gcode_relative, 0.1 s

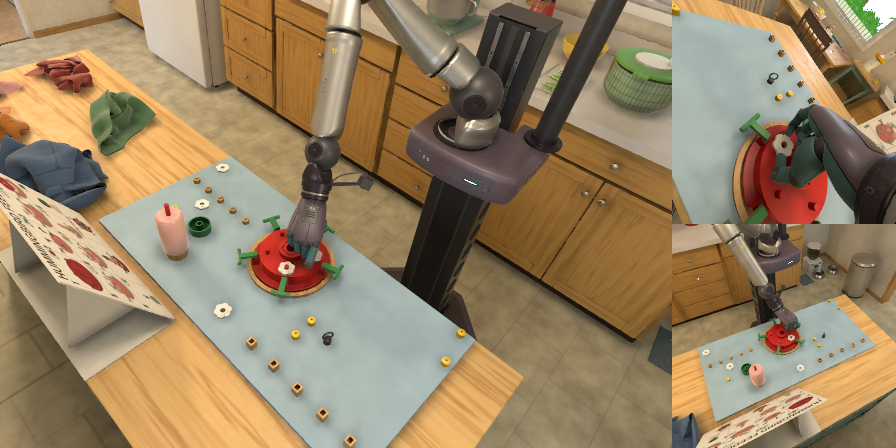R 467 -98 64, 0 1 -100, 88 48 0, 18, tips 17 24 107, 17 69 108, 6 45 62, -10 43 56, -22 42 50. Base. Camera 987 322 843, -58 -41 -71, -64 76 9

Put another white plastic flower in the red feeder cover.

G91 G1 X-0.1 Y0.0 Z-2.4 A0.0 B0.0 C0.0 S2.9
